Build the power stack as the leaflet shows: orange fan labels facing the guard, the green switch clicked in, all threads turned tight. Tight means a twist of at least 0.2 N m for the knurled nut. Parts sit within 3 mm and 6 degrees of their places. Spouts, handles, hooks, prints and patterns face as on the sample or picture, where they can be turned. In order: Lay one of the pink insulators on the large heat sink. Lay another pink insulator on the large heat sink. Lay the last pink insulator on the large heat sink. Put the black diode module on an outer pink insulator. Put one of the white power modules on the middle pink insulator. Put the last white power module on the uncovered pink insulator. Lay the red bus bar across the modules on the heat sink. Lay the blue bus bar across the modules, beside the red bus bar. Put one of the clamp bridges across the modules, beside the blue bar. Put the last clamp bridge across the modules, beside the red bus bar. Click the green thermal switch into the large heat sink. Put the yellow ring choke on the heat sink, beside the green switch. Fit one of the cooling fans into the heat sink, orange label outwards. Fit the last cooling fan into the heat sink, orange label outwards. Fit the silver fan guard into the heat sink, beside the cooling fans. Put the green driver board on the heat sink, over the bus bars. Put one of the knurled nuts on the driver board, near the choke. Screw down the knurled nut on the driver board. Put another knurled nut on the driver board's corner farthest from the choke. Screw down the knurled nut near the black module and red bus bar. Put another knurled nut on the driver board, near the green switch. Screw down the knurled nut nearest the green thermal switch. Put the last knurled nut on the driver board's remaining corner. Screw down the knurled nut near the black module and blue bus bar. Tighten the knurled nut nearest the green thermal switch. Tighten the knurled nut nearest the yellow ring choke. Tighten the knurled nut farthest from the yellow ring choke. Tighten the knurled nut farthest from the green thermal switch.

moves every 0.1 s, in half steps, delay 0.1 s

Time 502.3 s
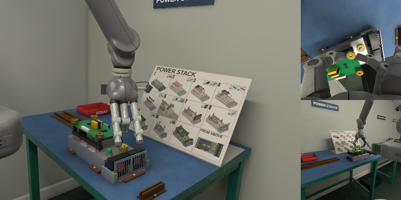C514 R479569436500600500531500405029t500473658i530624657m500525660r470624658e427426397

R496452502498486500500r500501499
R492464502498474500500t500499500r500501499
R488480504500458500500r500503497
R484492506500444500500
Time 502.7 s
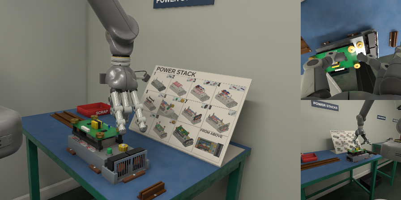C514 R478561437500600500551500414031t500472658i530624657m500526660r470623659e423423392

R480498508500436502500
R480500508500432502500
R480500508500432500500
R480500506500432500500
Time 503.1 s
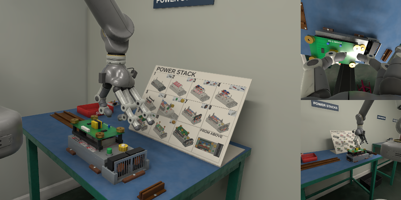C514 R473561438500600500587500450031t500472658i530624657m500527660r470622659e423422390

R480498508500432500500
R480500508500432500500
R480500506500430500500
R480500506500432502500
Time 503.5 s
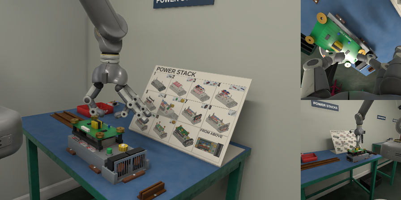C514 R468561440501600500600499503031t500472658i530624657m500527660r470622659e422421388

R480500508500432502500
R480500508500432500500
R480500506500432500500
R480500506500432500500
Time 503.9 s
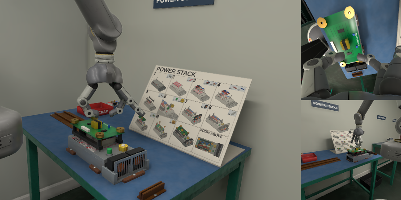C514 R464561441501600500584500554031t500472658i530624657m500527660r470622659e422421387

R482500508500432500500
R480500508500432500500
R480500506500432502500
R480500506500432502500
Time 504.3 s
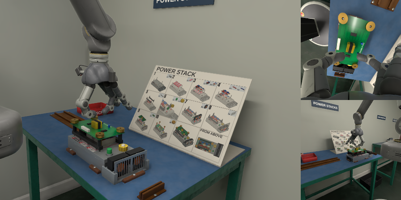C514 R459561443500600500545500589031t500472658i530624657m500527660r470622659e421421386

R482500508500432500500
R480500508500432500500
R480498508500432500500
R480498508500432500500
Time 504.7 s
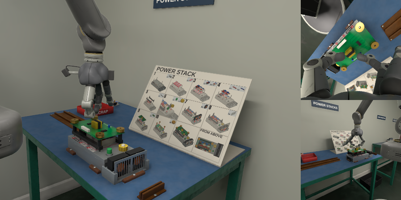C514 R455561445501600500493500600031t500472658i530624657m500527660r470622659e421420385

R480500506500432500500
R480500506500432500500
R480500508500432502500
R480500508500432502500
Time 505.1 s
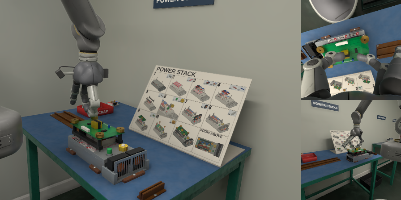C514 R450561446500600500443500582031t500472658i530624657m500527660r470622659e421420385

R482500508500432500500
R482500506500432500500
R480500506500432500500
R480500508500432500500
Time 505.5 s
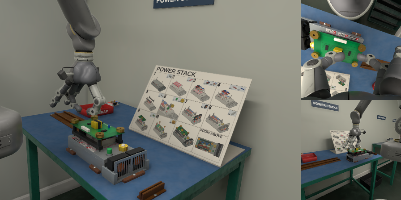C514 R446561448500600500409500541031t500472658i530624657m500527660r470622659e420420385

R480500508500432500500
R480500508500432500500
R480500508500432500500
R482500506500434502500
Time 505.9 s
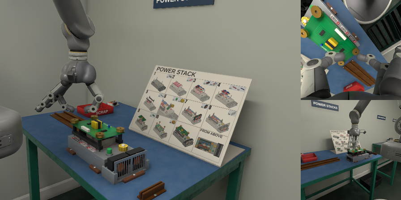C514 R441561449500600500401500488031t500472658i530624657m500527660r470622659e421420385

R482502506500438502500
R486512506500450500500
R490522504500464500500
R494522502500480500500
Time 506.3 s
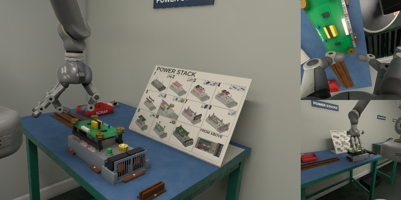C514 R438564451500600500413500451031t500472658i530624657m500527660r470622659e423421386

R498516500
hold
R500502500500500500500
R500500500
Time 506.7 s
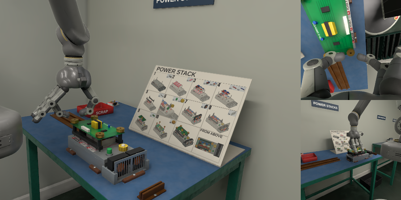C514 R438566451500600500414500448031t500472658i530624657m500527660r470622659e424422388

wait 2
R500504500t500501500m500499500r500503498
R500510500t500502499i500498502m500496498r500501499
R500518500t500501500i500501500m500499500r500502498
R500524500
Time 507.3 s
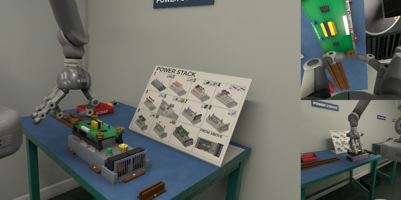C514 R438568451500600500414500448028t500473657i530624658m500524659r470623658e426422389

R500520500
R500512500502500500500
hold
hold
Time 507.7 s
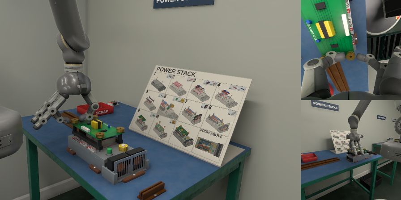C514 R438571451500600500414500448029t500473658i530624658m500525660r470624657e427423391

hold
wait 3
R500500500500492500500t500503500m500496500
R500500500500456500500t500510500m500489500
R500500500500426500500t500501500i500500499m500497499r500499501
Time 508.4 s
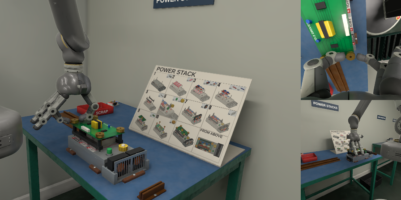C514 R438571451500600500419500442026t500474658i530624658m500523660r470624657e428424391

R502500500500446500500i500501499m500498500r500500499
R500500500t500500499i500500499m500496498r500499501
Rt500504498i500499501m500491496r500493505
Rt500506497i500494504m500489495r500492506
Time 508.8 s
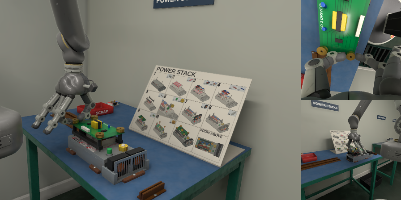C514 R438571451500600500441500419022t500475658i530621660m500520660r470624657e430424390

R502500500500508500500i500493506r500492506
R502500500500542500500t500506498i500492506m500490496r500492506
R500498500500580500500i500492505m500489495r500492505
R500498502500598500500t500506498i500492505m500488495r500492505
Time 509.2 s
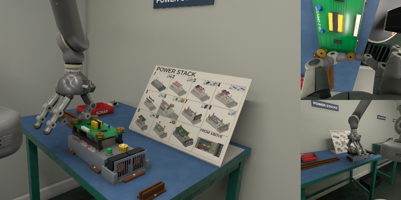C514 R438571450500600500424500435019t500477657i530613667m500519660r470613665e428423391

R500500500500600500500t500507497i500493505r500492505
R502500500500598500500i500492505r500493504
R502500500500598500500i500494503r500493504
R500500500500600500500i500500499r500493504
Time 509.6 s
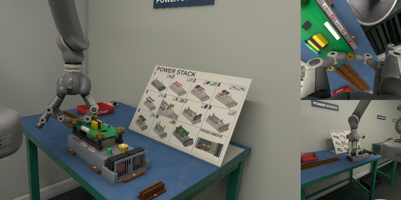C514 R438571451500600500400500507018t500477657i530603673m500519660r470604671e424423393

R500498500500600500500i500499500r500494503
R500500498500598500500i500496502r500494503
R500500498500598500500
R500500498500600500500
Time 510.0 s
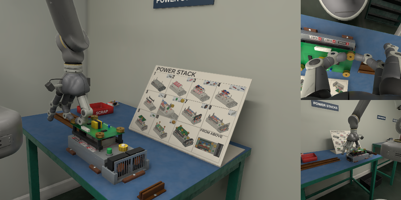C514 R438571451501600500434500575018t500477657i530600674m500519660r470597675e420423394

R500500498500598500500t500505498i500498501m500490496
R500500498500598500500t500502500i500501500m500497499r500501500
R500500498500584500500t500499500i500502499m500501500
R500500498500514502500t500498500m500502500
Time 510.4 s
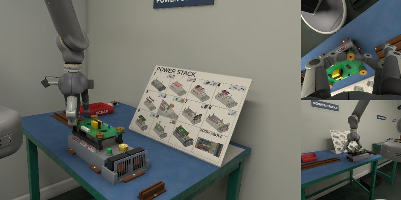C514 R438571451501600500503500600019t500477658i530599675m500520661r470596675e417423395

R500500500500438502500t500496500m500503500
R500500500500404500500t500496500m500503500
R500500500500400500500m500502499
R500500500500400500500i500505497m500502499r500505497
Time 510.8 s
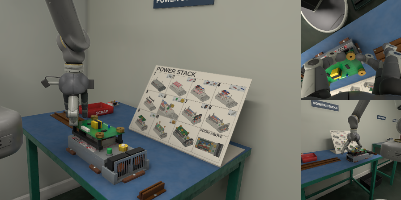C514 R438571451500600500460500591027t500473658i530600674m500523661r470597675e420423394

R500500500500400500500i500514491r500516491
R500500500500402500500i500516490r500517490
R500500500500402500500i500516489r500516489
R500500500500402500500i500512491r500513490
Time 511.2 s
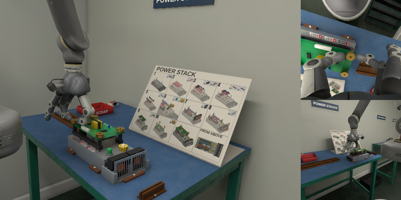C514 R438571451500600500407500537029t500472658i530614666m500525660r470612667e424423393

R500500500500402500500t500501500i500508493r500510492
R500500500500400500500
R500500500500402500500t500505500i500503497m500496500r500504497
R500500500500402502500t500507500m500493500
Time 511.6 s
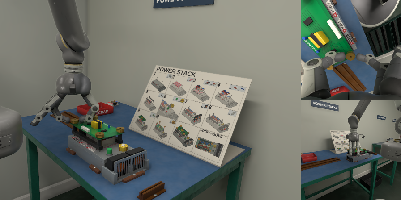C514 R438571451500600500408500461028t500473658i530623658m500525660r470623658e427424391

R500500500500408502500t500502499i500500501m500497499r500499501
R502500500500446500500t500503498i500495505m500494497r500493506
R500500500500484500500t500505497i500493506m500491495r500493506
R498498500500498500500i500493506r500492506
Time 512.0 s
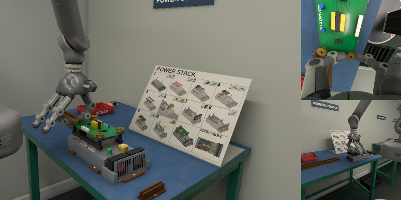C514 R438571451500600500441500420021t500477657i530622659m500521659r470621660e431424391

R500498500t500504499i500492506m500493498r500492506
R500498500500508500500t500505499i500492506r500492506
R500498500500544500500i500492506r500492505
R500500500500582500500t500505498i500492505m500492497r500492505
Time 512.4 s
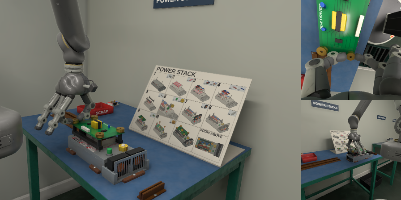C514 R438571451499600500435500424019t500477658i530613667m500520660r470612667e430424391

R500500500500596500500t500506497i500493505m500491495r500492505
R500500500500598500500i500495503m500490495r500492505
R500500500500598500500t500507497i500496502m500489495r500492505
R500500500500600500500i500500499r500494503
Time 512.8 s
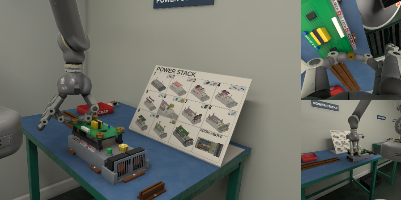C514 R438571451499600500401499488019t500478657i530605672m500520659r470602673e426423392

R500500500500600500500i500498501
R500498500500598500500i500496502
R500498500500598500500i500494503r500498501
R500500500498598500500
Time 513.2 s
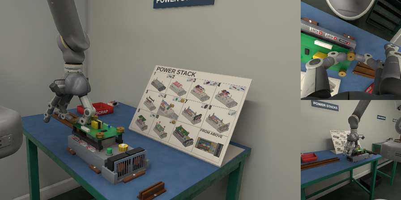C514 R438571451500600501421499561018t500478658i530601674m500520660r470597675e422423393

R500500500498598500500i500496501r500498501
R500500500500600500500t500505498i500498501m500491496r500499500
R500500500500598500500t500502499i500501500m500497499r500500499
R500500500500592500500t500499500m500501500r500501499
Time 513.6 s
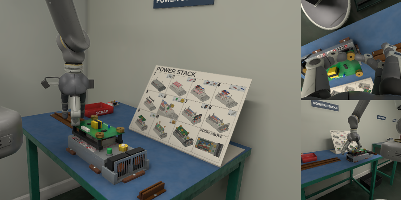C514 R438571451500600500486500599018t500478658i530597675m500520660r470595676e418423395

R500500500500556500500t500498500i500502499m500502500
R500500500500518500500t500497500m500503500r500501500
R500500500t500497500m500503500
Rt500497500
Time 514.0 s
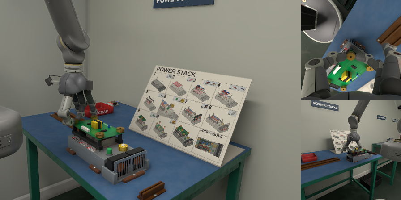C514 R438571451500600500521500598024t500475658i530599674m500523660r470597675e417423395

Ri500507496r500508496
Ri500516490m500501500r500516491
R500500500500492500500i500516490r500516490
R500500500500456500500i500515489r500516489
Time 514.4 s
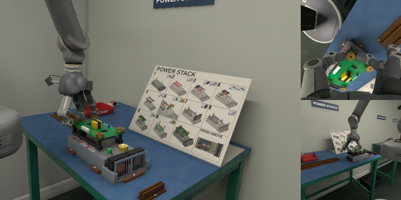C514 R438571451500600500518500598028t500473658i530612667m500525660r470610668e417423395

R500500498500418500500i500511491r500514490
R500500498500404500500i500508493r500510492
R500500500500402500500i500505496r500506495
R500500500500400500500
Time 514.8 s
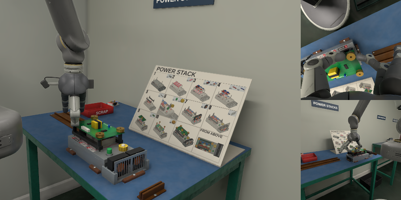C514 R438571451500600500451500587028t500473658i530623658m500525660r470623658e420423394

R500500500500402500500
R500500500500402500500
R500500500500402500500
R502500500500402500500
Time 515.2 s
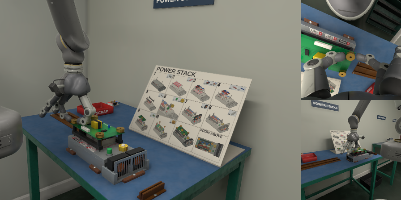C514 R438571451500600500404500527028t500473658i530624657m500525660r470625657e424423393

R500498500500402500500
R500498500500402500500
R500500500500402500500t500504500m500496500
R500500500500402500500t500510500m500495500
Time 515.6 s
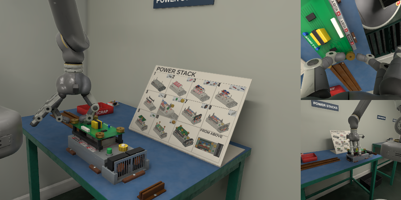C514 R438571450500600500412500453027t500473658i530624657m500524660r470625657e428424391

R500500500500410500500m500495500
R500500500500446500500t500498500m500495500
R498502500500482502500t500501497i500499501m500493496r500499501
Rt500509493i500494505m500480488r500494505
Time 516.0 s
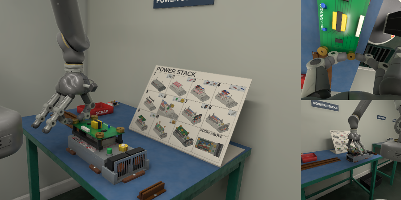C514 R438571451499600500441500419021t500476658i530624657m500520660r470624657e431424390

R500500500t500519489i500493506m500471480r500493506
Ri500492506m500471481r500492506
R500498500500504498500t500516492i500492506m500475486r500492506
R500498500500524500500t500512495i500492506m500480490r500492506
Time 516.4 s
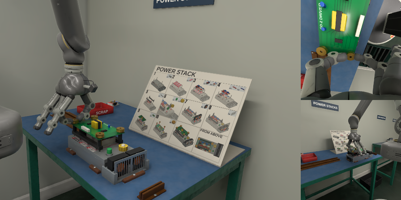C514 R438571451500600500440500420017t500478656i530615664m500518659r470616664e431424390

R500498500500548500500t500509496i500492505m500485493r500492505
R500498500500556500500t500510496i500492505m500484492r500492505
R500500500500556500500t500512494i500492505m500480489r500492505
R500500500500558500500t500514492i500492505m500477486r500492505
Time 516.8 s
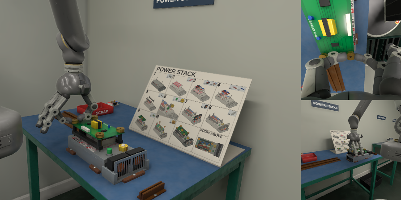C514 R438571451500600501413500450017t500478657i530606671m500519660r470606671e428424391

R500500500500558500500t500516491i500492505m500474484r500492505
R500500500500556500500t500518490i500493503m500471481r500494503
R500500500498556500500t500520489i500496502m500469479
R500500500498556500500i500497501
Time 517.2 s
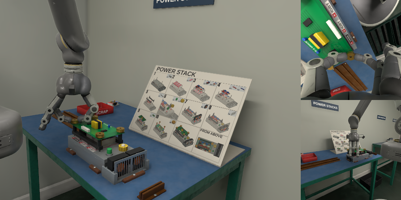C514 R438571451500600500400500493016t500479657i530597675m500518659r470598675e426423392

R500500500500556500500i500497501r500497501
R500500500502556500500t500519489
R500498500500556500500
R500498500500556500500m500470480
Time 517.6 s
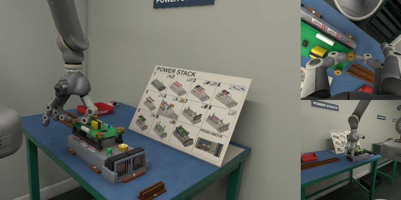C514 R438571451500600500407500536016t500479657i530594676m500519659r470595676e424423393

R500500500500556500500
R500500500500558500500
R500498500500558502500
R500498500500556500500t500518490m500471481
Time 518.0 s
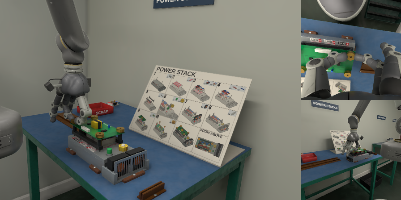C514 R438571451500600500432500573016t500479657i530594676m500519659r470595676e422423394

R500500498500552500500
R500500498500532500500
hold
hold
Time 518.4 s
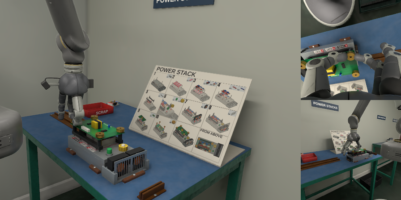C514 R438571451500600500452500588016t500479657i530594676m500519659r470595676e420423394

Rt500513493m500477487
Rt500505498m500491497
Rt500499500m500500501
Rt500498500m500501500
R500500500t500497499m500502499
Rt500496500m500503499
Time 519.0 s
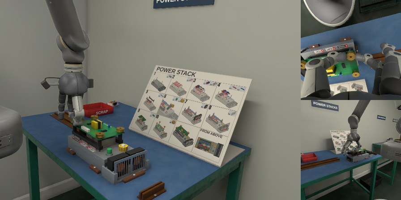C514 R438571451500600500452500588022t500476657i530594676m500521660r470595676e420423394

Rt500495500i500515493m500504499r500514492
Rt500497501i500520489r500520489
R500500500t500499501i500523485m500502501r500522486
Ri500516488r500516488
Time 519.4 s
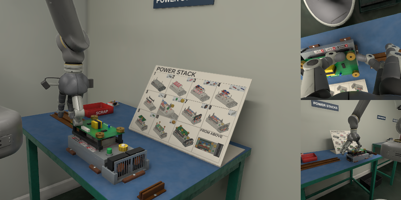C514 R438571451500600500452500588029t500473658i530612667m500525659r470613666e420423394

Ri500511491r500510492
Ri500507495r500507495
Rr500504497
hold
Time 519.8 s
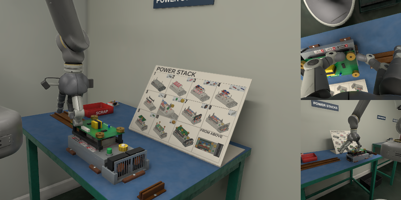C514 R438571451500600500452500588029t500473658i530624657m500525660r470624657e420423394

hold
R500500500500456500500
R500500500500412500500
R500500500500398500500
R500500500500398500500
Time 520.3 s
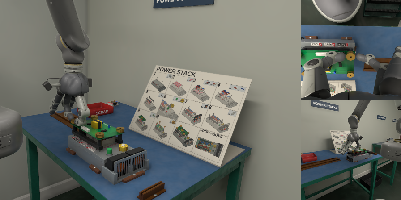C514 R438571451500600500419500559029t500473658i530624657m500525660r470624657e423423393

R500500500500396500500
R500500500500396500500
R500500500500398502500
R500500500500398502500t500504500m500495500
